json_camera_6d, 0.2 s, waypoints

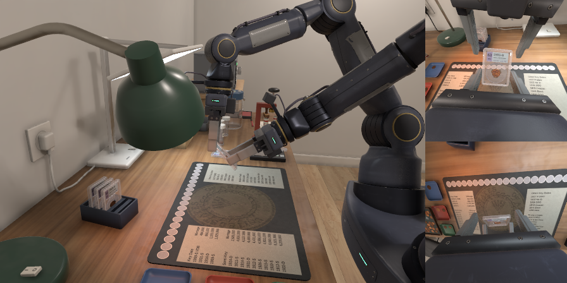R 3 3 751, -8 98 18, 8 -17 98, 84. L 50 37 753, -87 46 16, 8 -18 98, 63. Camera 415, 3 -94 -33
{"right": {"position": [0.003, 0.003, 0.751], "rotation": [-0.994, -0.091, 0.067, 0.082, -0.175, 0.981], "gripper": 0.084}, "left": {"position": [0.050, 0.037, 0.753], "rotation": [-0.480, -0.870, -0.116, 0.083, -0.176, 0.981], "gripper": 0.063}}

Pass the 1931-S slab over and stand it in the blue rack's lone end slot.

{"right": {"position": [0.004, 0.005, 0.751], "rotation": [-0.994, -0.091, 0.067, 0.082, -0.175, 0.981], "gripper": 0.077}, "left": {"position": [0.050, 0.037, 0.753], "rotation": [-0.479, -0.870, -0.116, 0.083, -0.177, 0.981], "gripper": 0.056}}
